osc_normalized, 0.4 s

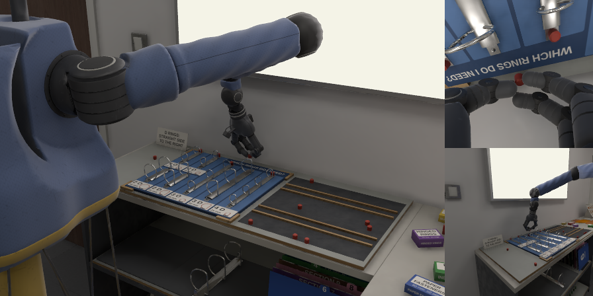R 857 -159 846, 33 -11 -94, 34 94 1, 0, tips 0 -14 159, 15 14 162, -15 2 156. Base. Camera -735 -1113 1599, 77 52 -36, 56 -83 -1

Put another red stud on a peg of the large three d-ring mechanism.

[-0.210, -0.162, -0.022, -0.005, 0.006, -0.405, 1.00, 0.000, 0.000, 0.000, 0.000, 0.000, 0.000, 0.000, 0.000, 0.000, 0.000, 0.000, 0.000]
